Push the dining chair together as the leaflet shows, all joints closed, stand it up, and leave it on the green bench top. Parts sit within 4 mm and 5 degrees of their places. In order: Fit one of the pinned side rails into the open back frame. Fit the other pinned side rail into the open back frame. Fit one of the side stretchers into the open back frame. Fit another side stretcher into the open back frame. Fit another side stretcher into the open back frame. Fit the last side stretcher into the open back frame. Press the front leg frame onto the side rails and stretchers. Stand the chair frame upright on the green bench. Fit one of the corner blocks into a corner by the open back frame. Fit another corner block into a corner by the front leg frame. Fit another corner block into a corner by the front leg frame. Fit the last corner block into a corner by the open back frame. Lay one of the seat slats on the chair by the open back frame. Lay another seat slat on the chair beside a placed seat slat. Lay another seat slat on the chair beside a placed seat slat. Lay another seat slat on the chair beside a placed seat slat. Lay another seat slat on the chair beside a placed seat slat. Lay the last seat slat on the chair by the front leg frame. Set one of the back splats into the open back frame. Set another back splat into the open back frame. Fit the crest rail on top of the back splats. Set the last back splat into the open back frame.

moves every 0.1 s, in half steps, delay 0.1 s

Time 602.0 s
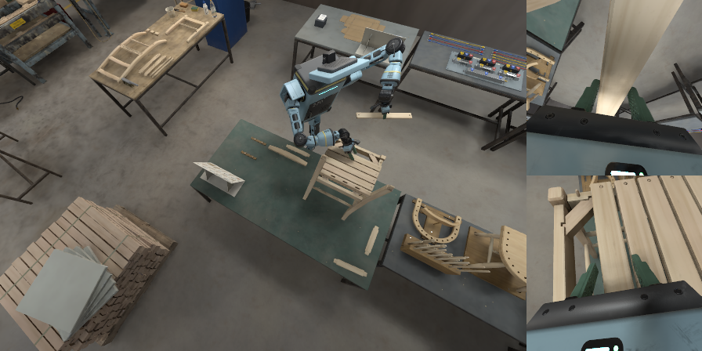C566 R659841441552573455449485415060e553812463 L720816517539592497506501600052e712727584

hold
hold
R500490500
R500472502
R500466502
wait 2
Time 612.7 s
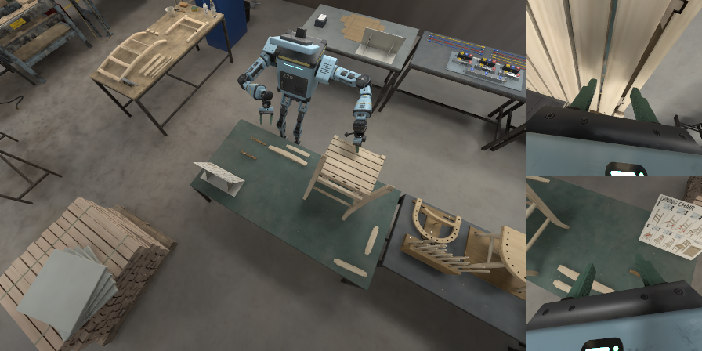C566 R490833519493575434401485494070e445808614 L666831453526591468551515585061e666760544

R502570572525500498500 L500472500
R503572577525500498500
R502572580525500498500
R501572584527500498500
R501572584527500498500
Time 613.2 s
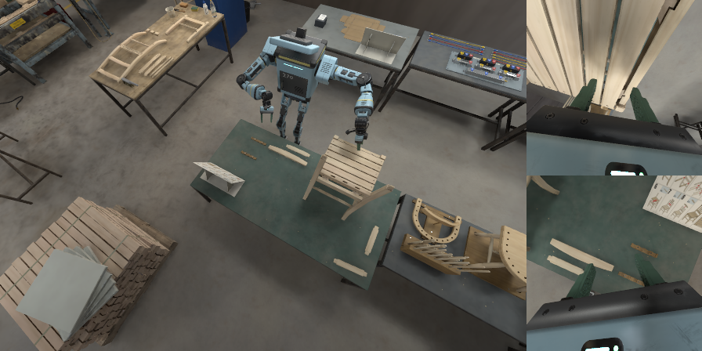C566 R491852540495587452401489491070e441814623 L666826453526591468551515585061e666759545

R499572584527500498500
R499572586527500498500
R499570586525502498500
R498572590525502499500
R498570588525502499500
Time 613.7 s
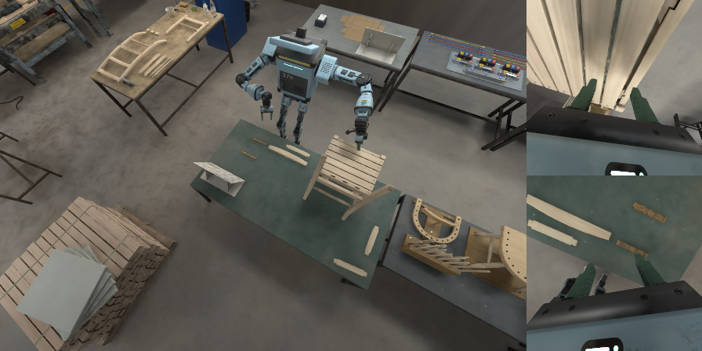C566 R491871563497597474401494490070e438820633 L666826453526591468551515585061e666759545

R498570588527502500500
R498570588527502500500
R499568586525500499500
R498568588525500499500
R500568588525502499500
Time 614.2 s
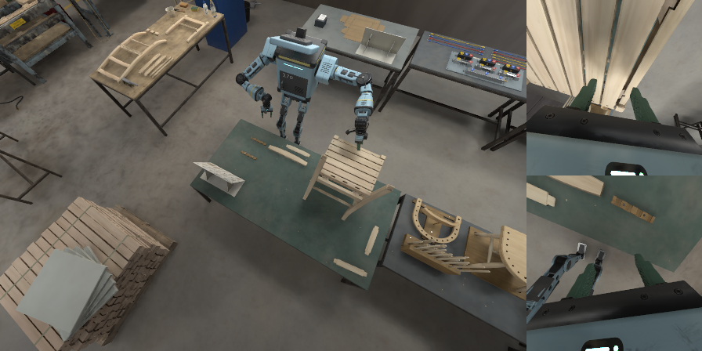C566 R491889587497600497401496490070e437826642 L666826453526591468551515585061e666759545

R498568588525504499500
R499568586525502499500
R501568586525502499500
R501568584522504501500
R500566582522504501500
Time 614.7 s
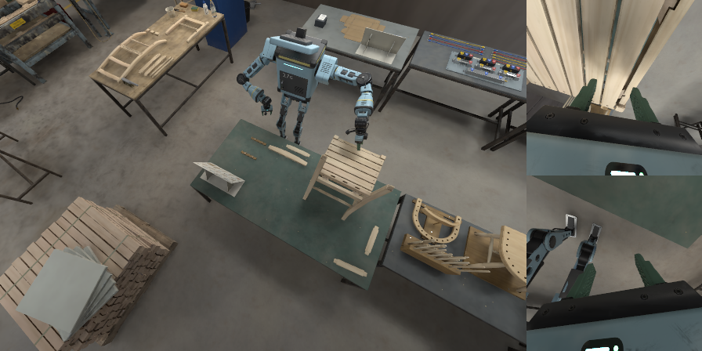C566 R491908611497598520400499492070e439832651 L666826453526591468551515585061e666759545

R502566582524504501500
R502566580522502501500
R504564575521502499500
R502560570520504501500
R504554564518504500500
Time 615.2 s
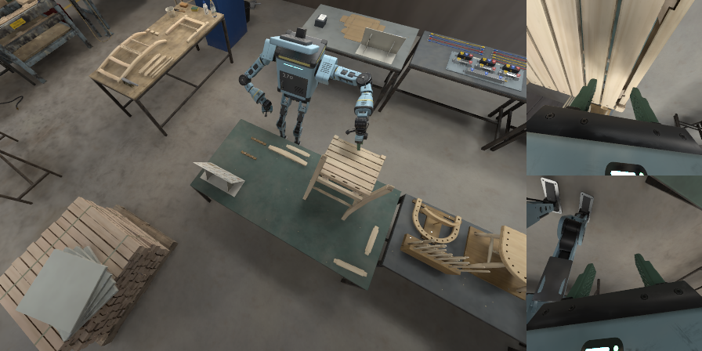C566 R492925632498592540400500495070e443839656 L666826453526591468551515585061e666759545

R504546554514502501500
R503528533508502500500
R500510510
hold
hold
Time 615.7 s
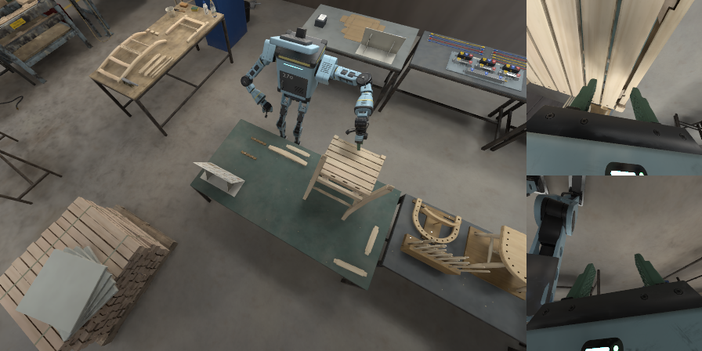C566 R492933642499588548400500497070e445842658 L666826453526591468551515585061e666759545

hold
hold
hold
R500500498
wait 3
B501501502
B505504509
B509508519
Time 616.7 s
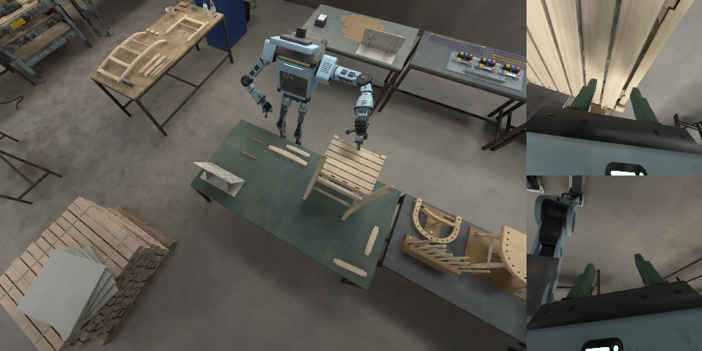C566 R492933641498588548400500496070e445842656 L667826453526591468551515585061e667759545

B514512530
B518516539
B522519548
B525523555
B528526563
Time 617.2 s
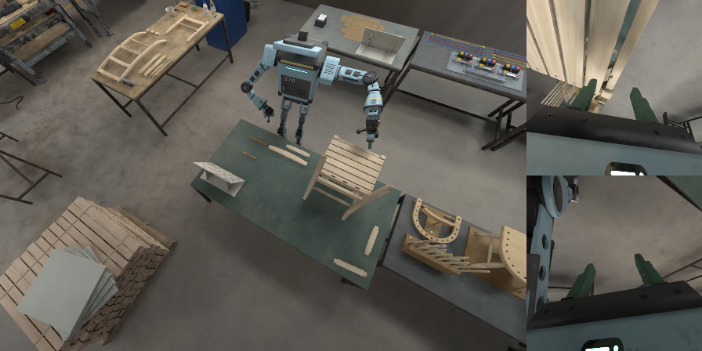C566 R496933619492588547402500483070e448842624 L694826458530591472539516591061e684759549

B531529569
B533532575
B534533577
B535534580
B535534581
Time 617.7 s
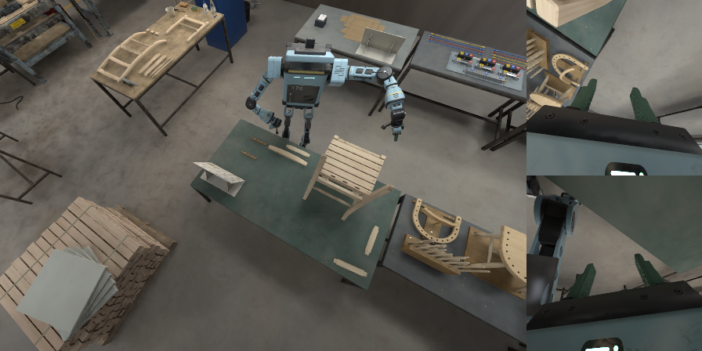C566 R511933580480588543410500457070e464842571 L745826477537591481513516598061e712759564

B536534581
B535534579
B534533577
B532531573
B530528568
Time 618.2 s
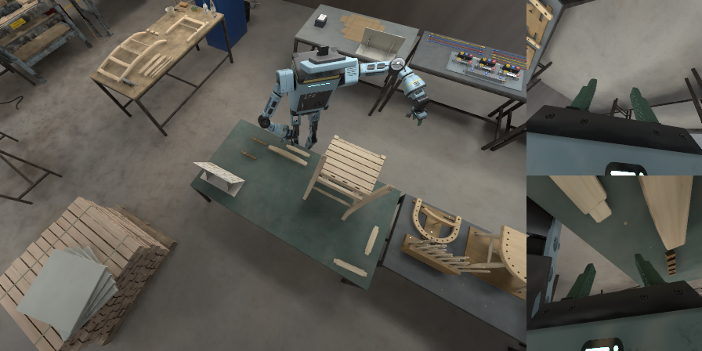C566 R539933543468588535426500432070e497842521 L794826514541591492484515597061e736759586

B528525562
B524522554
B521519546
B517515537
B513511528
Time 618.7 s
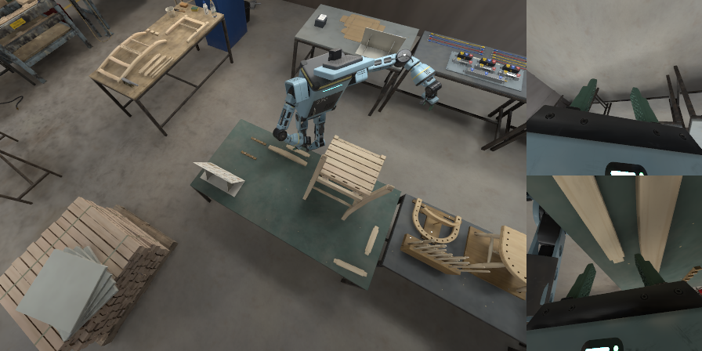C566 R565933523461588528442500419070e525842495 L820826547541591501464515592061e748759604

B508507518
B503503508
hold
hold
hold
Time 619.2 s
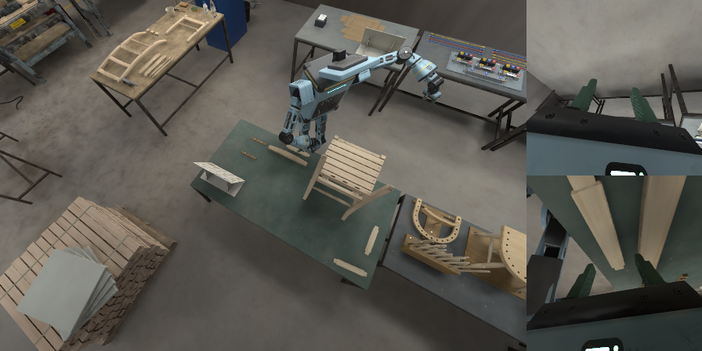C566 R571933520460588526446500416070e530842491 L824826555541591503460515590061e749759608

hold
hold
hold
hold
R499520506500496500500
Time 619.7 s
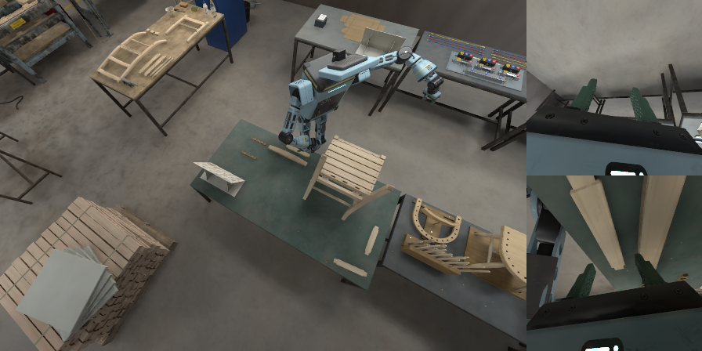C566 R571933520460588526446500416070e530842491 L824826555541591503460515590061e749759608

R499540514500494502500
R498550518502494502500
R499550514500496500500
R494548509500498500500
R490544506500498500500
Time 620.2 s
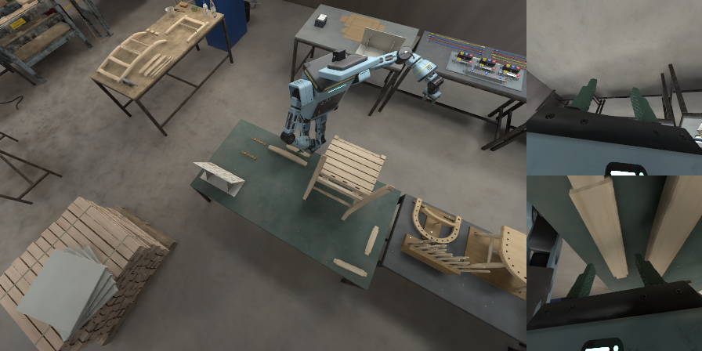C566 R570945523458587525449500414070e536848495 L824826555541591503460515590061e749759608

R491536504
R495528505
R498514502
hold
hold
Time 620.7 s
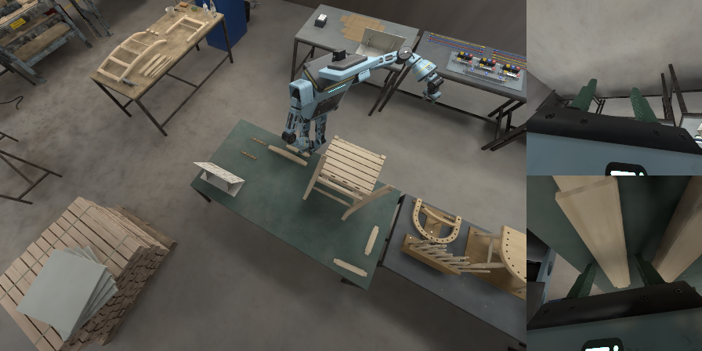C566 R568951524458587525450500413070e537850497 L824826555541591503460515590061e749759608

R500500500500500500460
R500500500500500500460
R500500500500500500460
R500500500500500500460
R500500500500500500490
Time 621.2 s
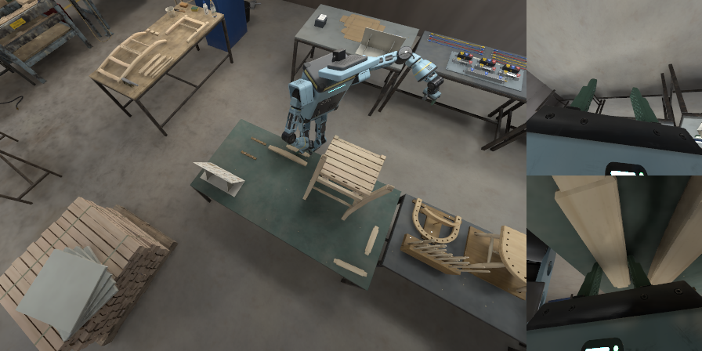C566 R568951524458587525450500413045e537850497 L824826555541591503460515590061e749759608

R500500500500500500490
R500500500500500500490
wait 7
R500502502
hold
hold
R500478502
R500454502
R498434498
R496422499
R477418501
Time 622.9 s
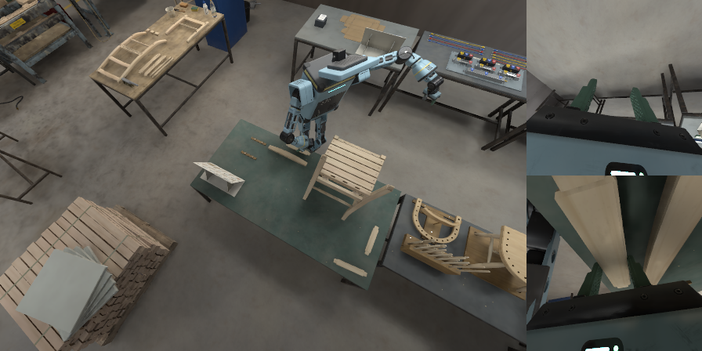C566 R568939524458588524450500413045e531844493 L824826555541591503460515590061e749759608

R454420502
R445416500
R449406497
R467402491505500495500
R486406491513500487500
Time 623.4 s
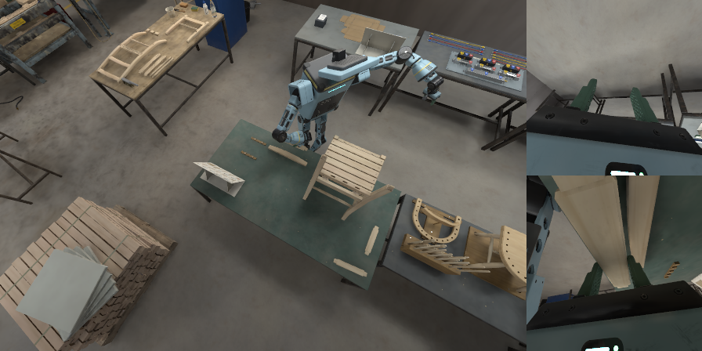C566 R557915524460588525450502413045e514829490 L824826555541591503460515590061e749759608

R503416488519498478500
R514426491523498472500
R523428491523500470500
R530422486522504468500
R539414482520506468500
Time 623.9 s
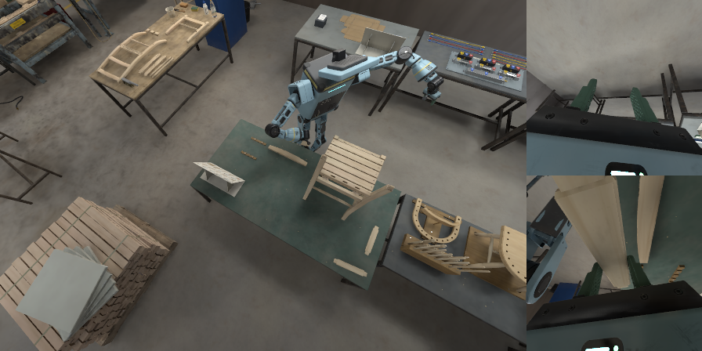C566 R561893520482589542454530417045e501812490 L824826555541591503460515590061e749759608

R548408480520508468500
R555404476517510469500
R560404473512512472500
R562406469510514476500
R565410468507514477500
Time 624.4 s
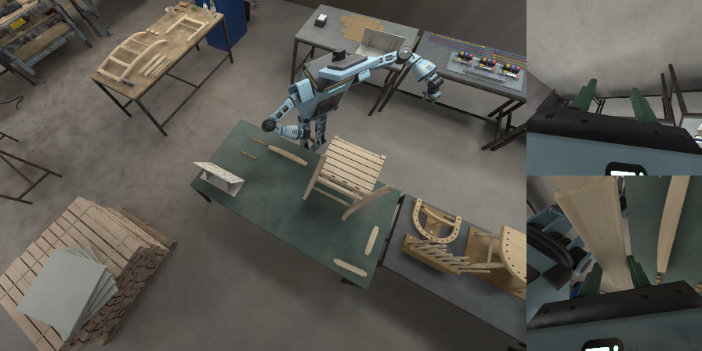C566 R575868513511584554458553426045e496800491 L824826555541591503460515590061e749759608

R567412466502516480500
R570412465500516482500
R572414461498516483500e520486476
R573418459495516485500
R573420457491516486500
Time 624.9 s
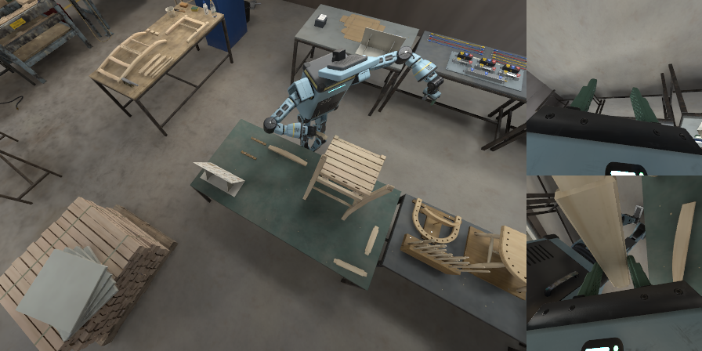C566 R594844503532581549457559432045e500796485 L824826555541591503460516590061e749759608

R574422455489518485500
R574424453487518487500
R574426453486518489500
R577426450482518490500
R577428448480516489500e559478458
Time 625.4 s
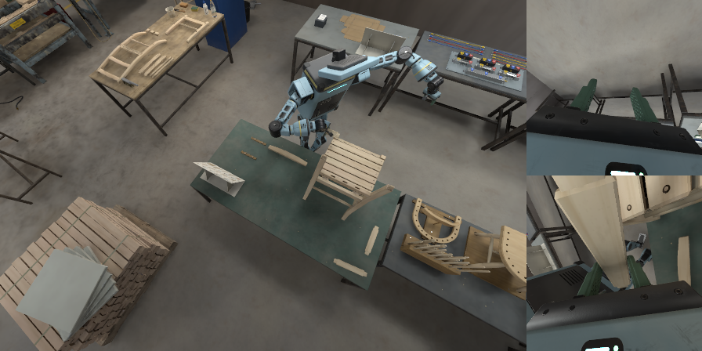C566 R614824490548582532452555432045e513795475 L824826555541591503460515590061e749759608

R578430446477516491500
R576430444475518492500
R577430442471518491500
R577432440469518491500
R576436437467516492500
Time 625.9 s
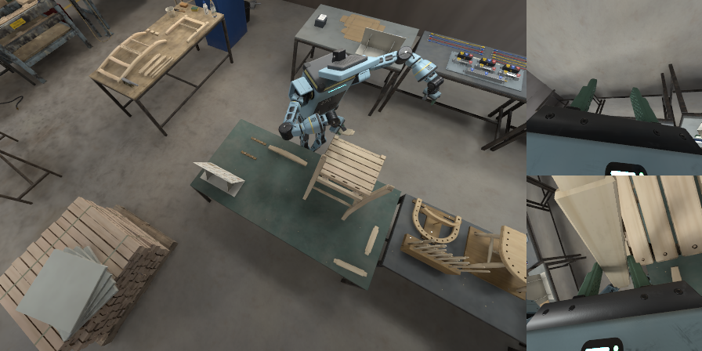C566 R635805475557582504444542428045e532787465 L824826555541591503460515590061e749759608

R574438437465516492500
R572442436463514494500e567458486
R569444438463514494500e565456492
R565448439463514494500
R561450438462512495500
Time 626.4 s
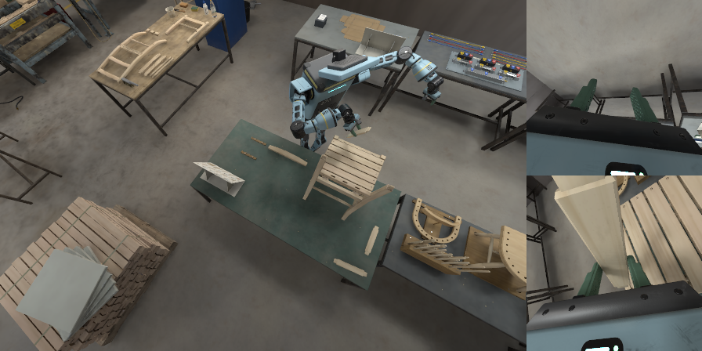C566 R654790458560574470437521426045e550776462 L824826555541591503460515590061e749759608

R557454437462510497500
R557456439462510495500
R562456436470506497500
R567454431480504498500
R568458427
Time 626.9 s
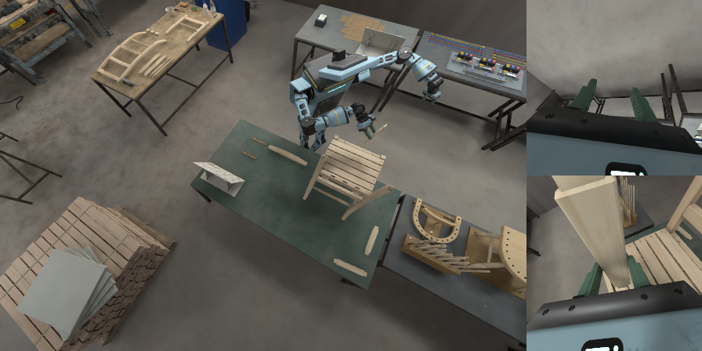C566 R671777441558561446431501427045e566769463 L824826555541591503460515590061e749759608

R568462425496500499500
R561468430
R552472434498500500500
R546476441
R541482448498500500500
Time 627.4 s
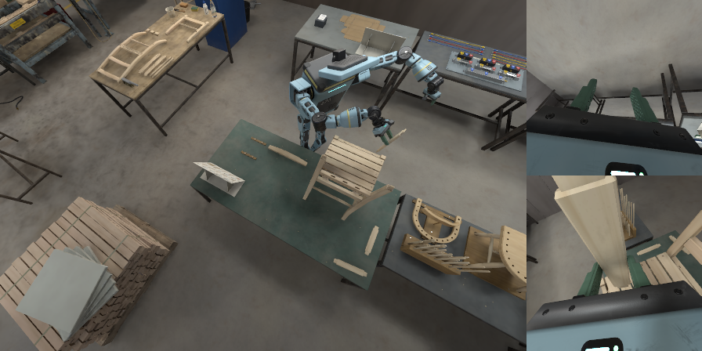C566 R686769423558560445431500427045e585764468 L824826555541591503460515590061e749759608

R524490468
R507498487
hold
hold
hold
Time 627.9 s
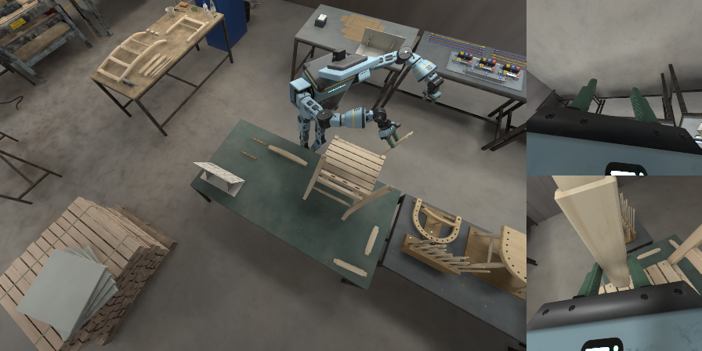C566 R689767419558560445431500427045e589764470 L824826555541591503460515590061e749759608

hold
R500502498
hold
hold
hold
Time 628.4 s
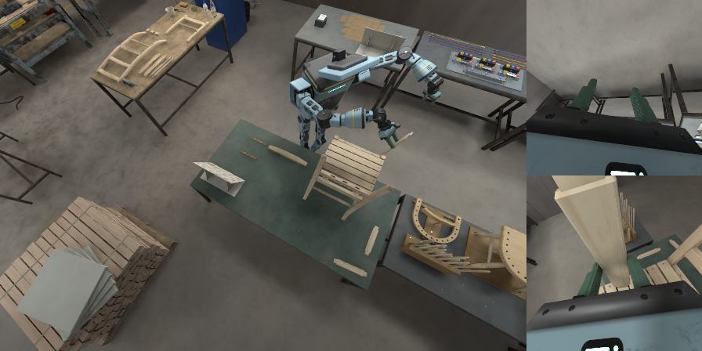C566 R689768419558560445431500427045e589764470 L824826555541591503460515590061e749759608

B500500499
B501502497
B502505494
B503507491
B504509488
B505511485
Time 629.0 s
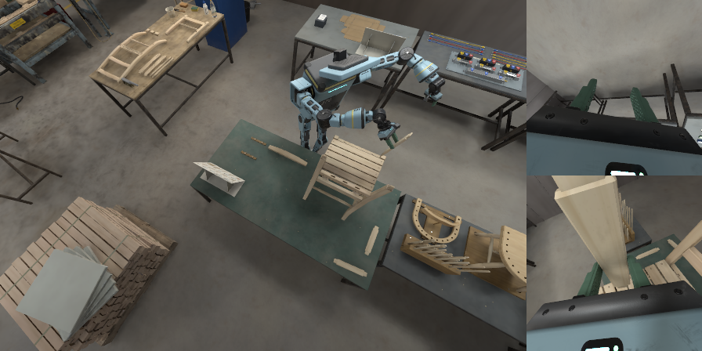C566 R688768417557560443429500429045e589764471 L827826550541591502462515591061e753759604

B506514482
B506516479
B507518476
B509520474
B510522471
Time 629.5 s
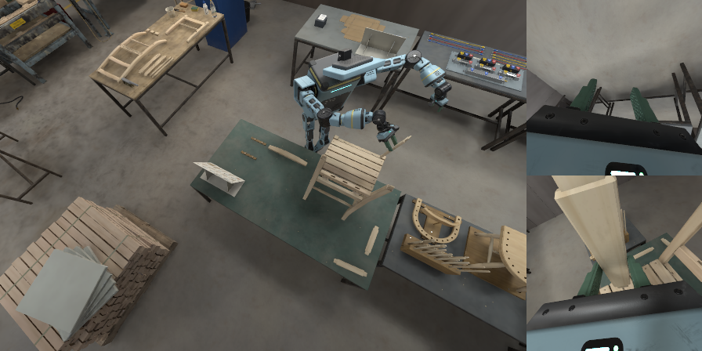C566 R685767412552560439424500435045e591764474 L833826533541591498470515594061e764759593

B511524468
B511526465
B512528463
B513529461
B514531460
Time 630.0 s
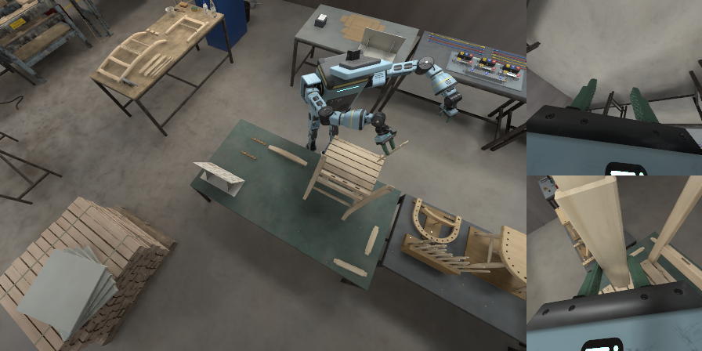C566 R678767404543560433416500446045e593764478 L841826505541591493482515597061e781759573

B514532458
B515534455
B516535453
B517536452
B517536451
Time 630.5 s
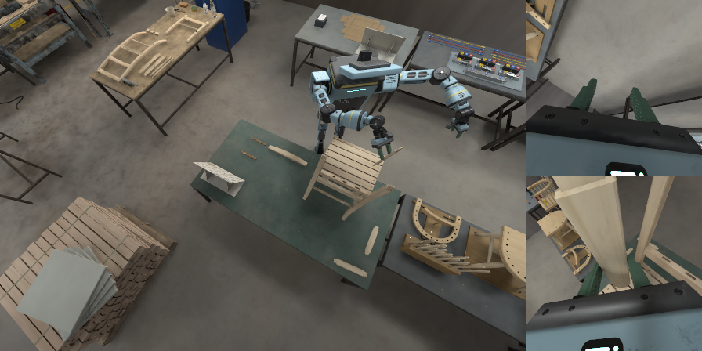C566 R668767396531560426408500461045e597764483 L846826467539591486499515599061e798759545

B517537450
B517538449
B518539448
B519540447
B519540447
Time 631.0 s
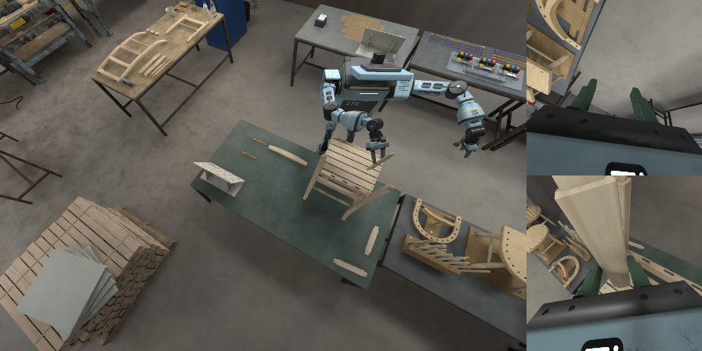C566 R656767388517560421402500479045e602764487 L844826424536591479518515597061e812759510

B518540446
B518540446
B519540446
B519540446
B518540447
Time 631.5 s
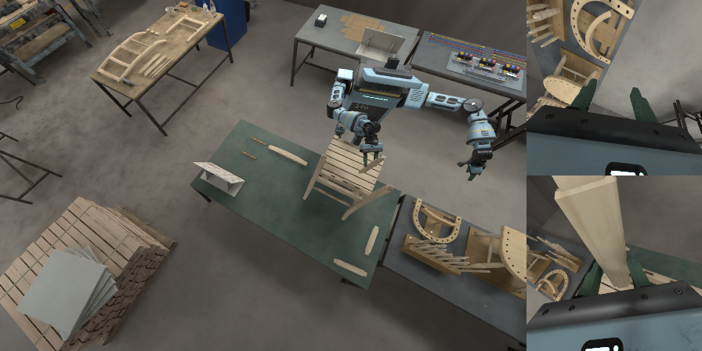C566 R641767383501560420400500499045e608764490 L832826380531591472537515592061e818759470

B518539449
B518539449
B517538449
B517537450
B516536452
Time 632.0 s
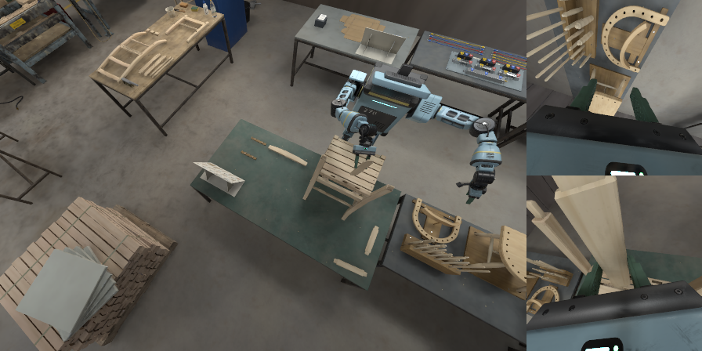C566 R626768380485560421402500518045e615764492 L814826341525591467554515583061e817759433

B516534454
B515533455
B514532457
B514531459
B513530461
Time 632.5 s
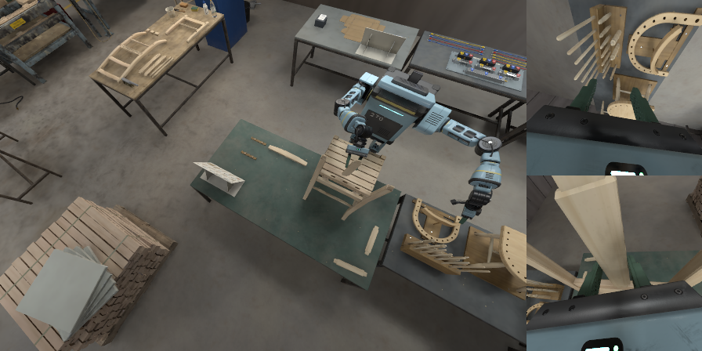C566 R613768381472560425406500534045e621764493 L792826311519591463567515573061e810759401

B512528464
B511526466
B511524468
B510522470
B509520474
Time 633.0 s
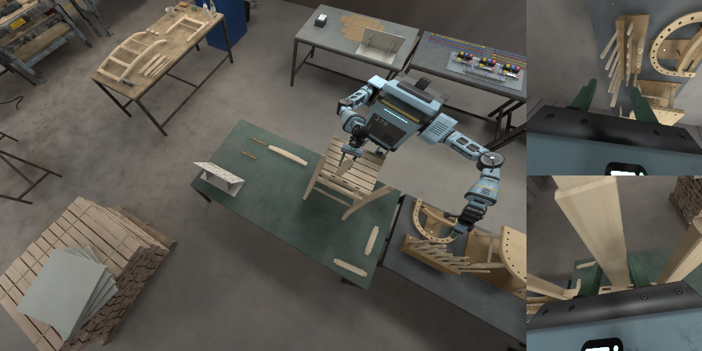C566 R604768382463560429411500546045e625764493 L772826291514591461575515564061e802759378

B508518476
B507516479
B506513482
B505511485
B504509488
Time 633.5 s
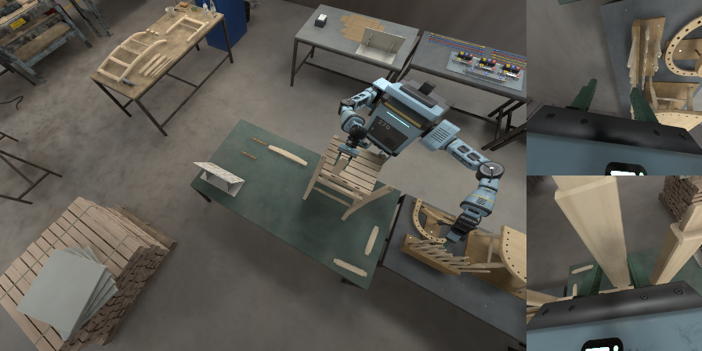C566 R598768384458560432415500552045e628764493 L759826280511591460580515558061e795759365

B502507491
B501505494
hold
hold
hold
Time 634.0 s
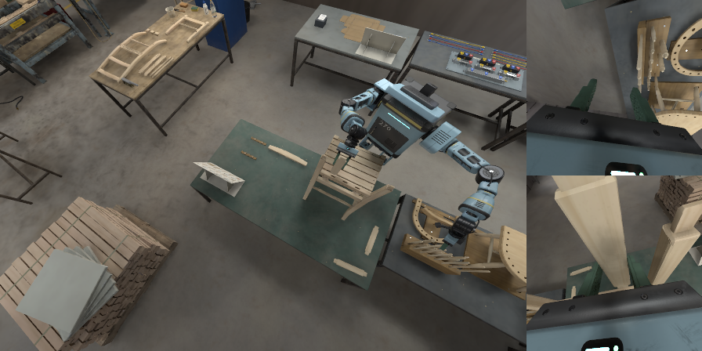C566 R597768384457560433416500554045e629764493 L756826278511591460581515556061e794759361

hold
hold
hold
R512504494500498500500
R519512490500494500500
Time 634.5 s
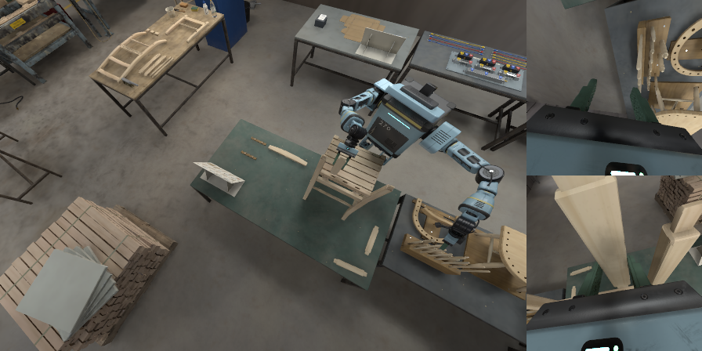C566 R597768384457560432416500554045e629764493 L756826278511591460581515556061e794759361

R518526494
R508536502
R501526504
R500508502
hold
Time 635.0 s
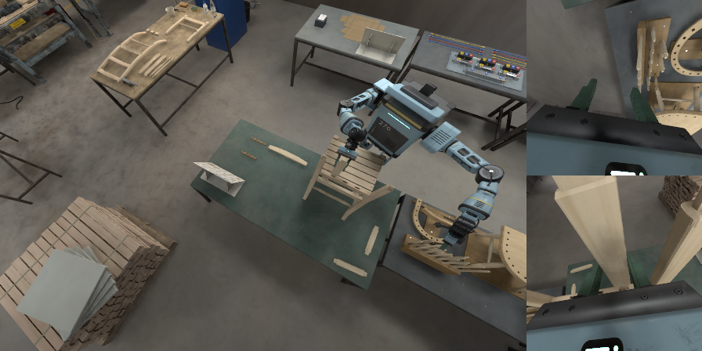C566 R600774384458560431414500552045e627767494 L756826278511591460581515556061e794759361

hold
hold
hold
R500502500
R500506498502500500500
R500510498
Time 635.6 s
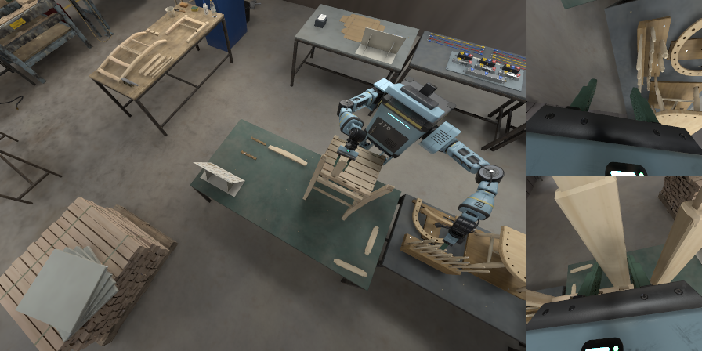C566 R600774384458560432414500552045e627768493 L756826278511591460581515556061e794759361

R500510500
R500510502
R502510502
R502510500
R500510500
